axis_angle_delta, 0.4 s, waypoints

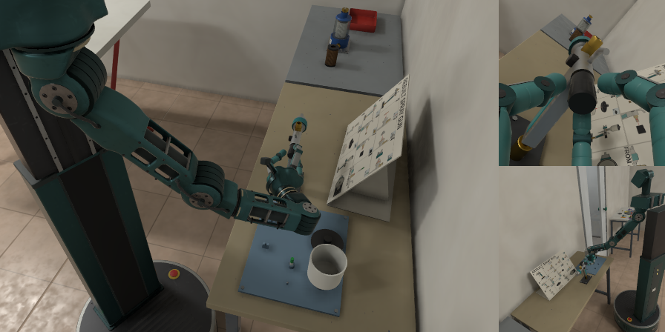R 239 480 969, -50 86 0, 85 50 15, 34, tips 0 -25 153, 22 13 152, -21 12 152. Base. Camera 718 -205 1735, -49 52 -70, 71 70 2

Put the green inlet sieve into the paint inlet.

position: 0.7 -1.3 0.0; rotation: 0.49 -0.87 0.00 16.8; gripper: 3.4; thumb: 0.0 0.0 0.0; index: 0.0 0.1 0.0; middle: -0.1 0.0 0.0
base: 0.0 0.0 0.0
